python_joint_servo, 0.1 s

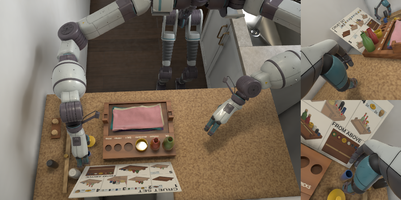R joints 82 66 -45 85 68 -63 13, 815 -555 81, 1 1 -100, 100 1 1, 66, tips 21 14 153, 30 101 154, 6 101 155. L joints 133 50 -113 121 48 -33 57, 710 41 132, 23 -19 -95, -72 62 -30, 40, tips 21 -28 153, 30 -88 155, 6 -88 154. Torso joints 437. Base. Camera 1051 -296 1214, -41 4 -91, 2 100 3
right.servo_j([1.427, 1.156, -0.791, 1.488, 1.185, -1.101, 0.228])
right.gripper.move(0.066)
right.move_thumb(0.021, 0.014, 0.153)
right.move_index(0.030, 0.101, 0.154)
right.move_middle(0.006, 0.101, 0.155)
left.servo_j([2.325, 0.870, -1.972, 2.107, 0.845, -0.574, 0.990])
left.gripper.move(0.040)
left.move_thumb(0.021, -0.028, 0.153)
left.move_index(0.030, -0.088, 0.155)
left.move_middle(0.006, -0.088, 0.154)
torso.move(0.437)
base.move(0.000, 0.000, 0.000)

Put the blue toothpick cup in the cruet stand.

right.servo_j([1.427, 1.161, -0.818, 1.487, 1.188, -1.073, 0.234])
right.gripper.move(0.057)
right.move_thumb(0.021, 0.018, 0.153)
right.move_index(0.030, 0.096, 0.154)
right.move_middle(0.006, 0.096, 0.155)
left.servo_j([2.326, 0.870, -1.972, 2.108, 0.846, -0.574, 0.990])
left.move_index(0.030, -0.087, 0.155)
